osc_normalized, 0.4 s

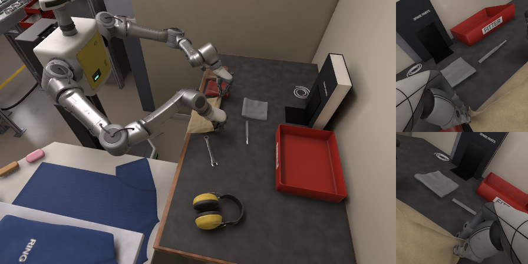R 769 -163 975, -7 13 -99, 99 15 -5, 0, tips 18 46 135, 25 55 136, 7 53 136, -12 52 132. L 770 63 978, -7 -13 -99, -99 15 5, 0, tips 18 -45 135, 18 -56 136, 6 -47 132, -11 -51 132. Base. Camera 822 -878 1820, -12 61 -78, 98 19 -1

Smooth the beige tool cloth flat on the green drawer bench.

[0.000, 0.000, 0.000, 0.000, 0.000, 0.000, 1.00, 0.000, 0.000, 0.000, 0.000, 0.000, 0.000, 0.000, 0.000, 0.000, 0.000, 0.000, 0.000, 0.000, 0.000, 0.000, 0.000, 0.000, 0.000, 1.00, 0.000, 0.000, 0.000, 0.000, 0.000, 0.000, 0.000, 0.000, 0.000, 0.000, 0.000, 0.000, 0.000, 0.000, 0.000]
